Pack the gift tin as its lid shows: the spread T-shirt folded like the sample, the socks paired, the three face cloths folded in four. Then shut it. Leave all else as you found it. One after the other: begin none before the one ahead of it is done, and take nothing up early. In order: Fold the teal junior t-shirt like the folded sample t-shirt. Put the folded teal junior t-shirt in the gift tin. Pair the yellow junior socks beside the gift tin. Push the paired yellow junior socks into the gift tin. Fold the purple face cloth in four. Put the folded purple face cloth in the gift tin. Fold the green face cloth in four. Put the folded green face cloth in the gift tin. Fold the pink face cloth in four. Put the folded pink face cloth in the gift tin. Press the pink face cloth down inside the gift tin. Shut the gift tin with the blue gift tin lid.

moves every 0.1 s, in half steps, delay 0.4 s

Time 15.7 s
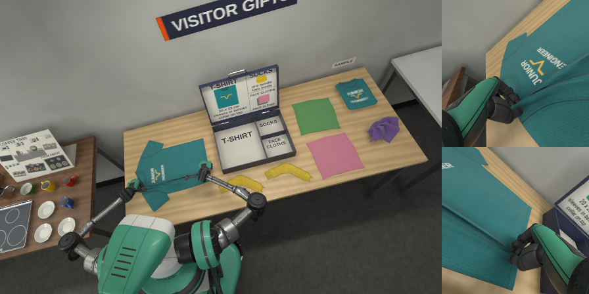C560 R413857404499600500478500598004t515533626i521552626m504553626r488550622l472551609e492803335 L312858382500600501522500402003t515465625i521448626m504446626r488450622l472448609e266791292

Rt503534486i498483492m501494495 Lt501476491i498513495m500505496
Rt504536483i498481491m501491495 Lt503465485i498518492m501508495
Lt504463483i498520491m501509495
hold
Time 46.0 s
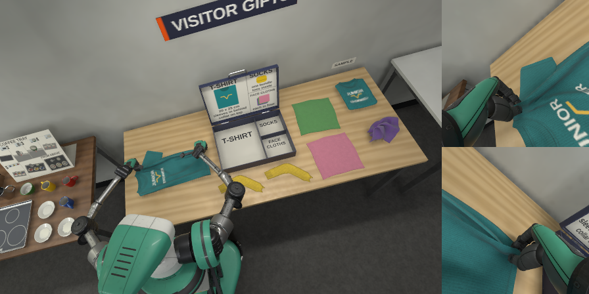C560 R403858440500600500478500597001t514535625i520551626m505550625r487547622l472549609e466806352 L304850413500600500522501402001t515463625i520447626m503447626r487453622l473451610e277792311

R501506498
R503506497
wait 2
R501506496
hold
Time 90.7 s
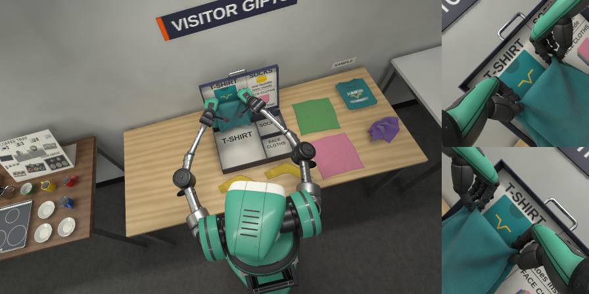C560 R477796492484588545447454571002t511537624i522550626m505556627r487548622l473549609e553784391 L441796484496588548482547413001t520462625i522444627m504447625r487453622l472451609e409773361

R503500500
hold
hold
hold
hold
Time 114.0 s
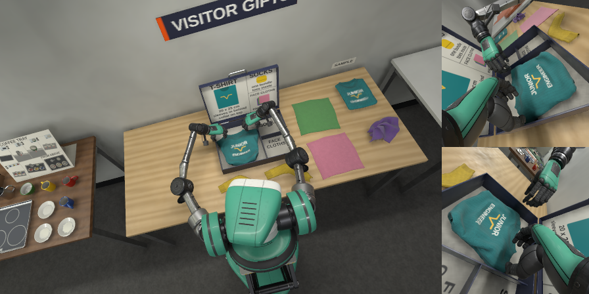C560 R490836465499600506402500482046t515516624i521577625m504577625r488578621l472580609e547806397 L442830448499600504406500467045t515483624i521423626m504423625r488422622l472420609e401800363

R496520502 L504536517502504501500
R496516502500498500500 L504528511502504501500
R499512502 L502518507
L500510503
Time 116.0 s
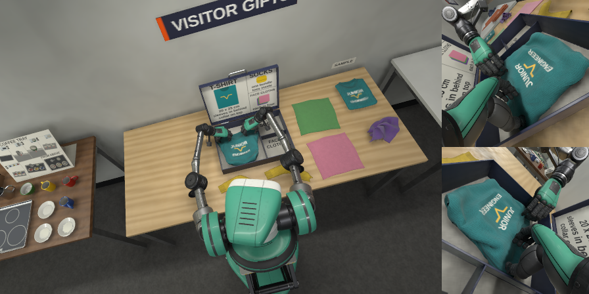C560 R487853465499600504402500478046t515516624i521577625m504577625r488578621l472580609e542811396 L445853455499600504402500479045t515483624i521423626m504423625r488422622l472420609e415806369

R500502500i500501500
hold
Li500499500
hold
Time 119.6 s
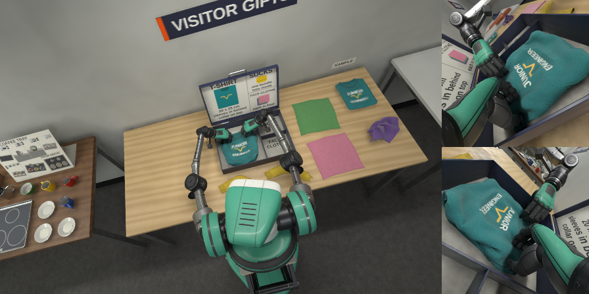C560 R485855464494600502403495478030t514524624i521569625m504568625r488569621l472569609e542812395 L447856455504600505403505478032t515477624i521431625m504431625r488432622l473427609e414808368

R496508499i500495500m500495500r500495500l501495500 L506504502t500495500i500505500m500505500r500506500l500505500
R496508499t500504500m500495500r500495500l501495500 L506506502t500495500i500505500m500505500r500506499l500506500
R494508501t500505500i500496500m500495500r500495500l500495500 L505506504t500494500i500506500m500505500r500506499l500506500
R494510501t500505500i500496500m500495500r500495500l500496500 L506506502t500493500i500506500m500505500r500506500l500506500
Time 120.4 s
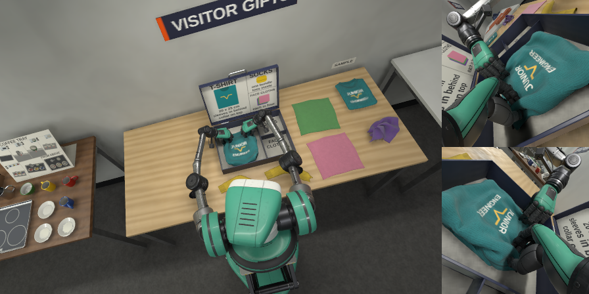C560 R483855464494600502403495478014t515529624i521560625m504556626r488556622l472556609e540812395 L450856455504600505403505478014t515471625i521441626m504441626r488447622l472440609e416807369

Rt501507499m500498499r500496500 Lm500507499l501505500
Rt502520495i500492497m501496498 Lt501484496i499507497m501503498
Rt503532489i499487494m501493496 Lt503472491i498513495m501506496
Rt504538484i499483492m501490495 Lt504461485i498518492m501508495
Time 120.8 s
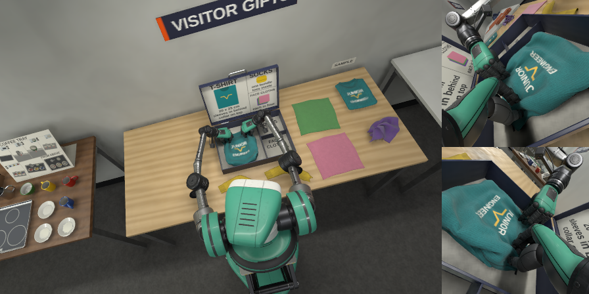C560 R482855463494600503403495478009t515529625i521556626m504551626r488550622l472550609e540812395 L451855455504600505403505478010t514472626i521448626m504447626r488452622l472447610e417807369

R502510501t504535484 Lt504462484i498519491m501509495
hold
Rt504534484i498483492m500489494 Lt505463484i499520491m501509495
hold
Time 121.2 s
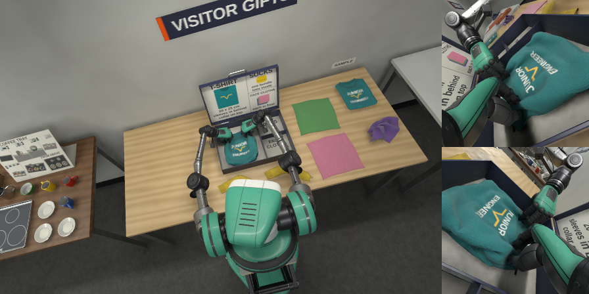C560 R482855463494600503403495478004t515533625i520554625m504550626r488547622l472549609e540812395 L451855455504600505403505478006t514470625i521449626m504449626r488452622l473451610e417807369

Rt504534485
Lm500510495
Ri496482493m503490495
Rm503489495
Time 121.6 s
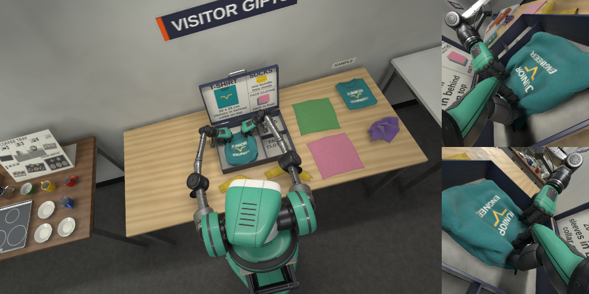C560 R482855464494600503403495478002t515535625i523554625m502550626r488547622l472549609e540812395 L451855455504600505403505478005t514469625i521449626m505449626r488452622l473451610e417807369

Rt504534484
Ri494483492 Lt505462484
hold
Rt505533485
Ri497482492
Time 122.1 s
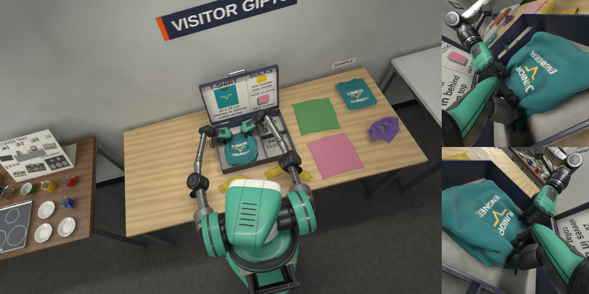C560 R482855463494600503403495478000t514537624i526552626m502549626r488547622l472549609e540812395 L451855455504600505403505478005t514469625i521450626m504449626r488452622l473451610e417807369

Lm501510495
R500510503500500500500 L499506502498502499500
R503508503498500506500 L499504502499502494500
R503506503498500512500 L499502502502500488500
R505502504496500517500 L497498500504500480500
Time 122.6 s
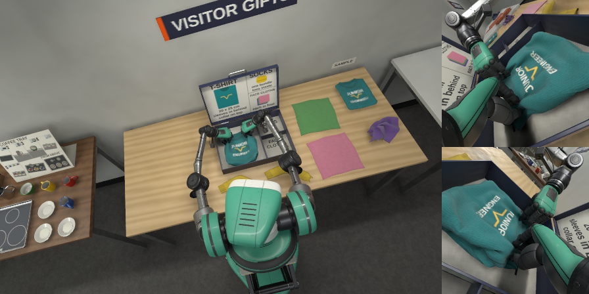C560 R482855463494600502403495478000t513538624i520553626m502549626r488547622l472549609e540812395 L451855455504600505403505478004t514469625i521449626m503449626r488452622l473451610e417807369

R506498502495500522500 L494496501505500475500m502510495
R504496501494502523500 L496494499505500475500
R504496501495502522500 L496492499505500478500
R504494501497500516500 L497494500504500485500i497521490
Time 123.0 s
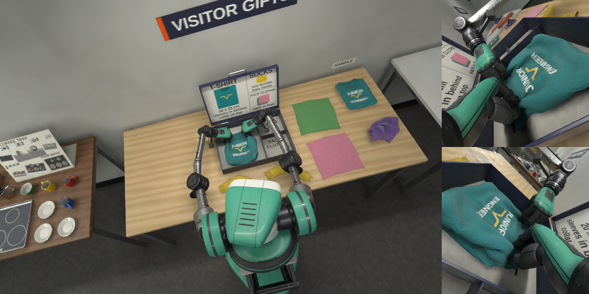C560 R482855463486599501403487478000t513538624i520554626m502549626r488547622l472549609e541813395 L451855455512599506403513478004t514469625i521449626m503449626r488452622l473451610e415809369

R503496500498500512500 L498496499503500490500
hold
L500500500500500497500
Lm501511494
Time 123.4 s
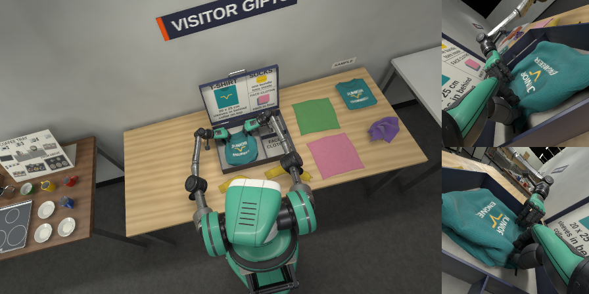C560 R482854464472596497406472479000t513538624i520554626m502549626r488547622l472549609e542814395 L450853456527596510406528479004t515468625i522449626m504449626r488452622l473451610e413812367

hold
hold
R500498500t505530486i499482492m503490494r500501500l500501500 L500500497t504464485i496519491m502509495l499499500
R500496500t504518493i500492496m502498497r500504500l499506501 L500498497t502477492i498509496m502501497r499494500l500496500
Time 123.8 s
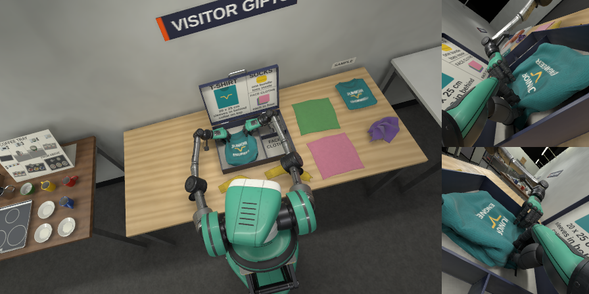C560 R482853464470595497407470479000t513538624i520554626m502549626r488547622l472549609e543814395 L450853456529595510407531479004t515468625i522449626m503449626r488452622l473451610e413812367

Rt502499499i498505499m501509499r499513500l499515501 L498496499t500495498i499493500m501490500r499484502l498487501
R503496500t501490500i496511500m502515499r499514501l500517500 Lt500504499i498488499m501486500r500484500l500483500
Rt501487501i498511499m502514500r500509499l501511500 L500496500t500506499i498489498m501489499r501490499
R501496498t501488501i498509499m502509500r500508500l501506499 L500496500t500507500i498490498m501493499r501496498
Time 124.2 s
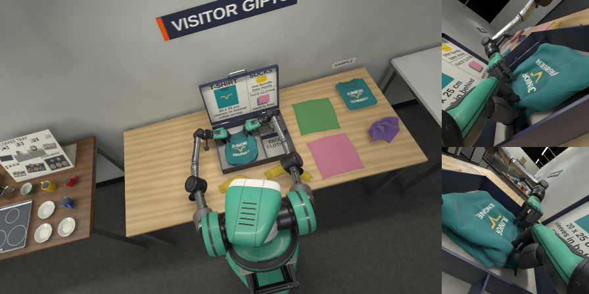C560 R482853464470595497407470479000t514539624i527552626m502550626r488548622l472551609e542814395 L450853455529595510407531479005t515467625i523448626m503448626r487450622l472450610e413812367

R500496500t500496500i499503500m501503500 L498496499t500503500i500496500m500498500l500497499
R500496500r500504500 L498496499t500501500i500500501m500501500
R500496500t500502500 Lt500499500l500499500
R501498498i500499500 L498496499i500502500
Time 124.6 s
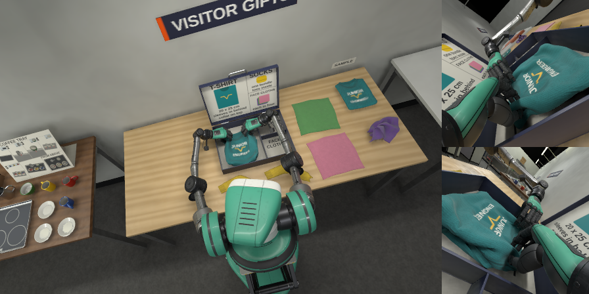C560 R483852464470595497407470479023t515528624i521566625m504566626r487562621l472567610e543814395 L450852456529595510407531479022t515472624i521435625m504434625r488435622l472433610e413812367

hold
hold
hold
R500496500t500499500r500501500 L500498500t500501500i500499500m500499500r500499500l500499500
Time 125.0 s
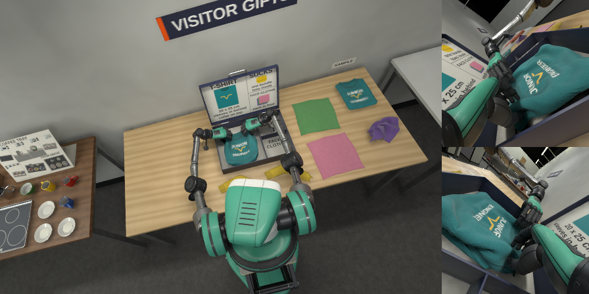C560 R483852464470595497407470479023t515528624i521566626m504566625r487566621l472568609e543814395 L450852455529595510407531479023t515472624i521434626m504435625r488434621l472432609e412812367

R503488500501500498500t500494500i500506500m500506500r500506500l500506500 L498488499500500503500t500506500i500493500m500493500r500493500l500494500
R506476499501500496500t500488500i500512500m500511500r500511500l500511500 L497476497499500504500t500511500i500488500m500488500r500489500l500488500
R510464498501500493500r500510500 L492462494499500507500t500510500r500490500
R511454499502500491500l500506500e517484504 L490454494498498509500
R515452497502508488500e531492503 L486452491497492510500
R518454494499514489500e539504496 L485454487494486510500
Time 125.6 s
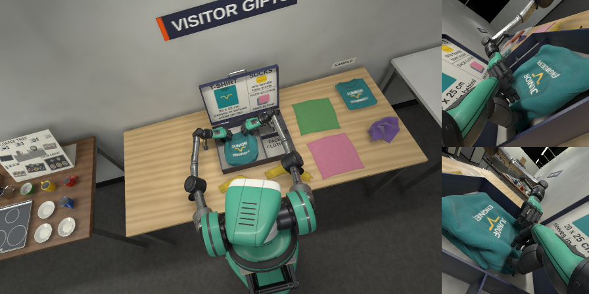C560 R483850464470595497407471479029t515525624i521569626m504569625r487569621l472572609e544814395 L449850455528595510407530479030t515476624i521431625m504431625r488430621l472428609e411811367

R523458488498520490500 L486456483494480510500e451484477
R524460484498522490500 L485460477494478508500
R524462481498522490500 L486462473494478508500
R522466480498522490500 L488466474494478508500
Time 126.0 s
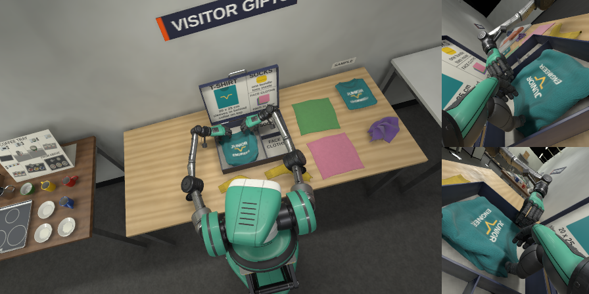C560 R486841464477597499404478483046t515516624i521577626m504577625r487577621l472580609e550812395 L447841454522597509406523475046t515483624i521423625m504423625r488423621l472420609e406807365

R522470480496522489500 L488470474494478508500
R522474480496522489500 L488474474494478508500
R521478481498522490500 L488478477495478506500
R520482483498524493500 L488482477496476505500
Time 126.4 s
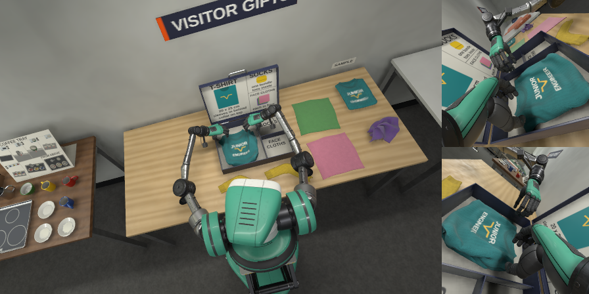C560 R491833460484599501401484498046t515516624i521577626m504577625r487578621l472580609e560815393 L443833449513599507410515459046t515484624i521423625m504423625r488423621l472420609e396805359

R518482484498524496500 L490484478497476503500
R517484486500524497500 L490484478496476502500
R517484486500524497500 L490484478496476502500
R518486484498524496500 L490484478496476502500e477482478
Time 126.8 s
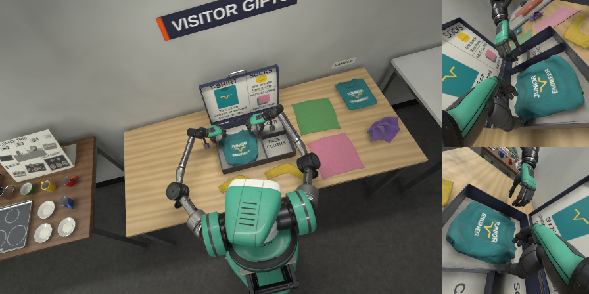C560 R496828457492600501401492515046t515516624i521577626m504577625r487578621l472580609e567816391 L441828444507600505417509444046t515484624i521423625m504423625r488423621l472420609e389802354

R517486483497524497500 L488486480497476503500
R516486484497524497500 L490486481497476503500
R514488486498524496500 L491488480496476502500
R514490486498524496500 L491490480496476502500
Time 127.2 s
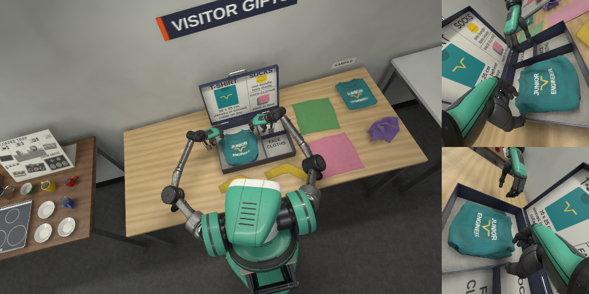C560 R500825453494600502406494533046t515516624i521577626m504577625r487578621l472580609e573817389 L438824440505600504429506430046t515484624i521423625m504423625r488423621l472420609e384800349

R514492486498524496500 L491492480497476503500
R514492486498524496500 L493494481497476503500
R510494488500522497500 L494494482499478502500
R506496490498518499500 L496496486499482502500
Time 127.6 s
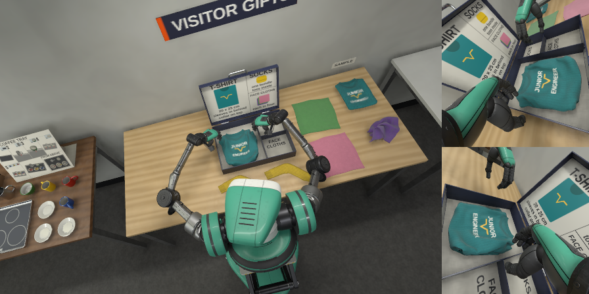C560 R504822450497600501413497549046t515516624i521577626m504577625r487578621l472580609e577817387 L436822435502600502442503418046t515484624i521423625m504423625r488423621l472420609e380798345

R506498492498512499500 L498498490497488500500
R505500494498508499500 L498500493497492500500
L498500496499496502500
hold
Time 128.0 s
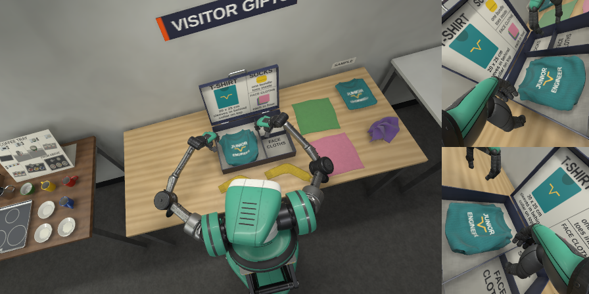C560 R506821448499600501423499563046t515516624i521577626m504577625r487578621l472580609e580817385 L434821432501600501457501410046t515484624i521423625m504423625r488423621l472420609e378796342

hold
hold
R493502505500502500500t500502500i500499500r500496500l500496500 L505502507t500499500i500501500m500501500r500504500l500504500
R484504510t500509499i500495499m500498499 L508504515500498500500t501491499i500504500m500502500
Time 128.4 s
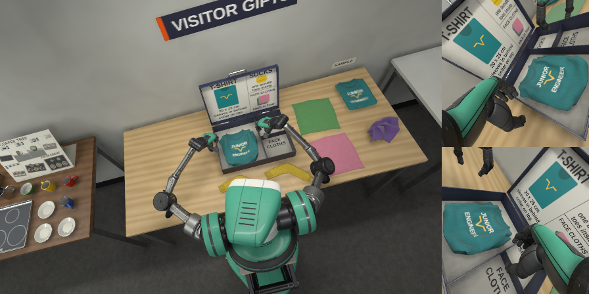C560 R507821447500600500426500567046t515516624i521577626m504577625r487578621l472580609e581817385 L434821430500600500462500408046t515484624i521423625m504423625r488423621l472420609e378796342

R476510516500504500500t500503500i500497500m500498500r500498500l500498500 L509510523500496500500t500497500i500502500r500501500l500501500
R471514523500504500500t500506500i500497500r500499500l500499500 L511514530500496500500t500495500i500503500r500501500l500501500
R465518526500504500500t501514497i500493499m500495499 L515518536500496500500t501486497i500508499m500505499
R463520529500506500500t500501500i500499500m500499500 L516520540501494498500t500499500i500501500m500501500
R463522529500506500500t500494500m500499500 L515522538501494498500t500505500m500501500
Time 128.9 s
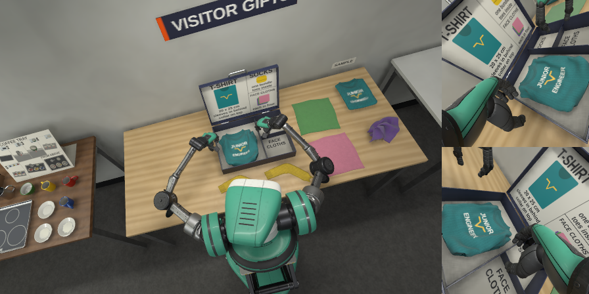C560 R505822448500600500427500568039t515521624i521574625m504576625r487574621l472576609e578817387 L435821432500600500463500407040t515479624i521425625m504424625r488426621l472423609e380796344

R464522527500506500500t499491502 L512522539501494498500t499509502
R467526527502506501500 L512524539500494500500e525500523
R470526527502506501500 L512526539500494500500
R473528527500506500500 L512526536501494498500
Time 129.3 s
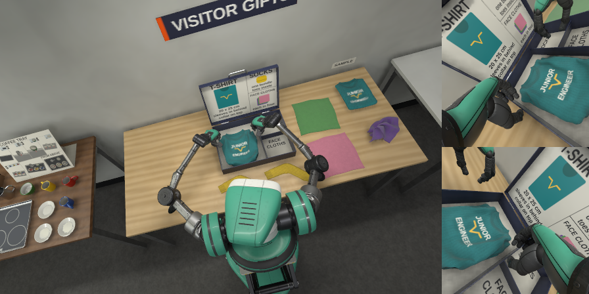C560 R497826454500600499429501571030t516527623i521571625m504573625r487574621l472576609e571817390 L438825440500600500466500406030t516473623i521429625m504427625r488426621l472424609e384798350

R473530527500506500500 L510530535501494498500
R474530528502506501500 L507528535500494500500
R477530528502506501500 L506530534500494500500
R480530527 L507530532
